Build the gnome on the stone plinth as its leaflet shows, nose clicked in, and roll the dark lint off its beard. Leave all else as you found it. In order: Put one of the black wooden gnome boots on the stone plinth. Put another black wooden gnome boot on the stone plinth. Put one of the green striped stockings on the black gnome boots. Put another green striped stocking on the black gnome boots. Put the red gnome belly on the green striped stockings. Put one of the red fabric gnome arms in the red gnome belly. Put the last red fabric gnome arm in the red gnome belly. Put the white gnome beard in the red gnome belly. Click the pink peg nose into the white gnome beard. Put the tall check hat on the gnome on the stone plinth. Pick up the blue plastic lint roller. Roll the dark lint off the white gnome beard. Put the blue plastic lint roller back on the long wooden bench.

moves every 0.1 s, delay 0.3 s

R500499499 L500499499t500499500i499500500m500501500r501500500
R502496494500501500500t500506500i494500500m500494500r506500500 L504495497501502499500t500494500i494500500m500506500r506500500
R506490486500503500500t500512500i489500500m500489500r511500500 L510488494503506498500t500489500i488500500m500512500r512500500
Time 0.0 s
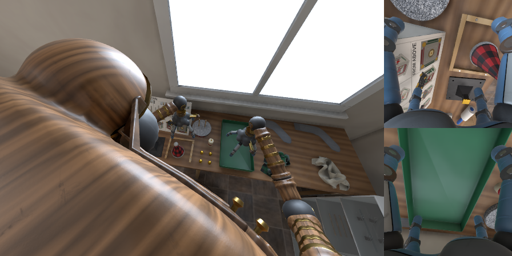C561 R587715337500600500428500570195t500390679i609500679m500609679r391500679e605651234 L482711370500600500572500430196t500610679i610500679m500390679r390500679e398646310 E544560

R511482475500506500500t500511500i489500500m500489500r511500500 L518478490506512496500t500489500i489500500m500511500r512500500
R517475464500509500500t500508500i489500500m500489500r511500500 L526468486508517493500t500492500i489500500m500511500r511500500e492491506
R521470457499511500500t500505500i489500500m500489500r511500500 L532461483509520492500t500494500i489500500m500511500r511500500e492489510
R522467453499511500500t500505500i489500500m500489500r511500500 L536458481509523491500t500495500i489500500m500511500r511500500e494490512
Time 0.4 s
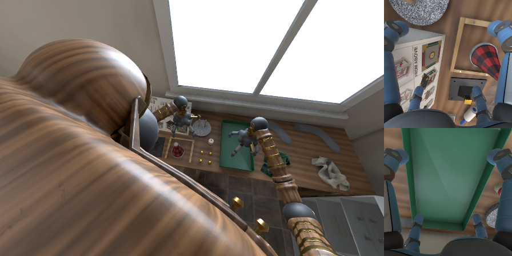C561 R589713333500600500431500572181t500400679i600500679m500600679r400500679e605652231 L486708369502600503567500426181t500601679i600500679m500400679r400500679e397646310 E544560

R522466453498512501500t500506500i489500500m500489500r511500500 L534460483509522491500t500494500i489500500m500511500r511500500e496492512
R522467454498512501500t500507500i489500500m500489500r511500500e514498471 L530465486508520492500t500493500i489500500m500511500r511500500e497493512
R522468455498511500500t500508500i490500500m500490500r510500500e540481468 L525471488507516493500t500492500i490500500m500510500r510500500e499495511
R524467453497511500500t500508500i496500500m500496500r504500500e552469464 L519478491505511495500t500491500i496500500m500504500r505500500e500496508
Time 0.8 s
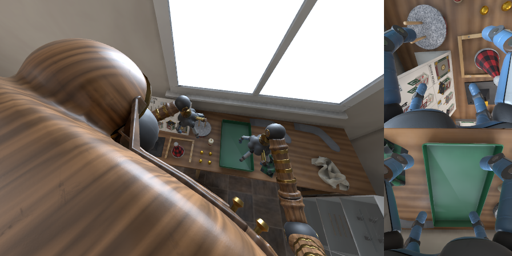C560 R598699315500600501443499582159t500408679i587500679m500587679r413500679e604658216 L500691363517598513540505409159t500592679i587500679m500413679r414500679e394641314 E544560

R525466450497512501500t500509500i496500500m500496500r504500500e550465462 L511487494503507497500t500491500i497500500m500503500r503500500e500498505
R524465449498512502500t500505500i500500499m500500499r500500499e543465460 L505494496t500501500i497500500m500503500r503500500
R523465451498512502500t500504500i487500499m500487499r513500499e539463459 L501498498500501499500t500492500i480500498m500520498r519500498
R522466453498512501500t500499500i499500500m500499500r501500500e539455459 Lt500498500i499500500m500501500r501500500
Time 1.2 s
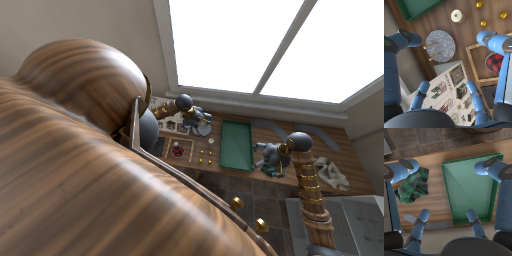C561 R607685295500600500459500591139t500418679i577500679m500577679r423500679e616652200 L510680359529594518521512403138t500581679i577500679m500423679r424500679e393639319 E544560

R522467454498511501500t500500499i499500500m500499500r500500501e528460459 Lt500496499r495500500
R523466453498511502500t500503499i505500500m500505500r495500500e512474460 L499500499
R523466453498512502500t500503500e508474459 Lt500499500r496500500
R521468456498511501500m500502500e516458457
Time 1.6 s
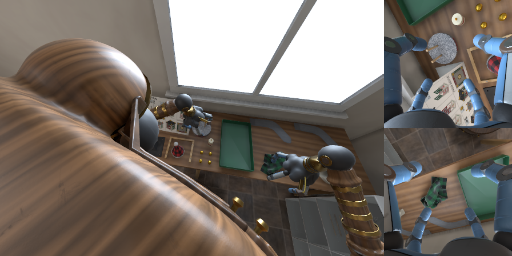C560 R617670275500600500476500597130t500422679i571500679m500571679r429500679e632636181 L511678359530594517519512403125t500576679i569500679m500432679r432500679e393638319 E544560

R518472461498509501500e519446458
R513480472499507501500e515451467
R508487482499505501500e510465479
R503493492e506482492
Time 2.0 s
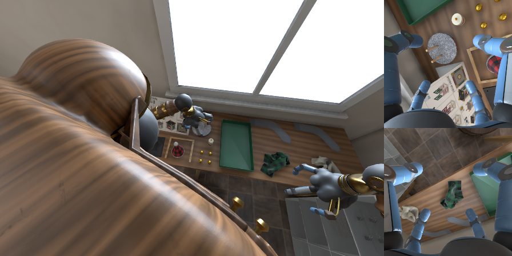C560 R627655254499600498494502600130t500425679i575500679m500575679r425500679e639616156 L511679359530594517519512403130t500575679i574500679m500426679r425500679e392638319 E544560

R501497498
hold
hold
hold
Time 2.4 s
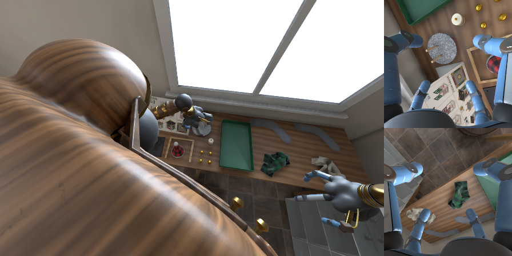C560 R629651249498600498499502600130t500425679i575500679m500575679r425500679e642607151 L511679359530594517519512403130t500575679i574500679m500426679r425500679e393638320 E544560

hold
R498499498 L498499499
L498499499
hold
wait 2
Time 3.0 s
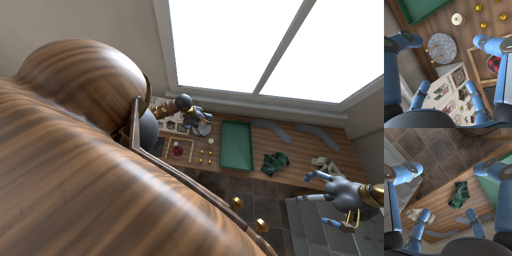C560 R629651249497600498499502600130t500425679i575500679m500575679r425500679e641607150 L511679359530594517519512403130t500575679i574500679m500426679r425500679e392638319 E544560

L500500498
L500500497
L501501496499500499500
L502502494498500499500
L502503493498500499500
L503503491497500499500e504507494
